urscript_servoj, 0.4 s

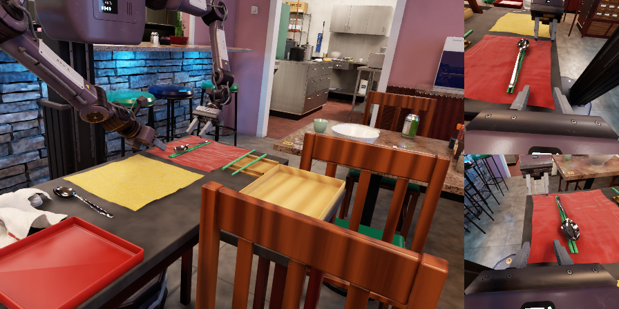R joints 60 41 -128 110 5 -2 -139, 256 38 28, -1 81 -58, 100 1 0, 48. L joints 65 80 -130 101 -10 39 -162, 254 254 25, 1 -82 -57, -100 -1 0, 48. Torso joints 809. Base. Camera 987 -743 379, -47 82 -33, 85 52 8
servoj([1.0412, 0.7135, -2.2269, 1.9178, 0.0913, -0.0278, -2.4264]) # right
rq_move(144) # right
servoj([1.1296, 1.3966, -2.2713, 1.7632, -0.1822, 0.6812, -2.8308]) # left
rq_move(143) # left
set_torso([0.809])
set_base([0.000, 0.000, 0.0000])

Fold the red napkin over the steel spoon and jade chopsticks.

servoj([1.0297, 0.7103, -2.2264, 1.9002, 0.1025, -0.0078, -2.4299]) # right
servoj([1.1296, 1.3965, -2.2708, 1.7636, -0.1817, 0.6801, -2.8303]) # left
set_base([0.000, 0.000, -0.0001])
